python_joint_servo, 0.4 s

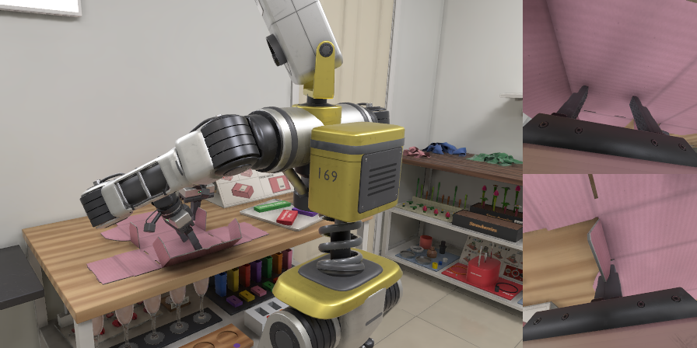R joints 81 1 -111 40 91 -61 46, 609 -56 33, 21 -1 -98, 6 100 0, 0. L joints 58 31 -77 84 83 -64 -49, 458 55 18, -4 -45 -89, 100 -9 0, 75. Torso joints 431. Base. Camera -508 647 505, 72 -65 -24, -67 -74 1
right.servo_j([1.416, 0.018, -1.935, 0.703, 1.592, -1.064, 0.803])
right.gripper.move(0.000)
left.servo_j([1.010, 0.545, -1.344, 1.472, 1.455, -1.123, -0.859])
left.gripper.move(0.075)
torso.move(0.431)
base.move(0.000, 0.000, 0.000)

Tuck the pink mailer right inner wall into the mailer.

right.servo_j([1.483, 0.068, -1.985, 0.853, 1.616, -1.061, 0.891])
left.servo_j([0.991, 0.536, -1.359, 1.455, 1.437, -1.106, -0.869])
left.gripper.move(0.076)
torso.move(0.430)
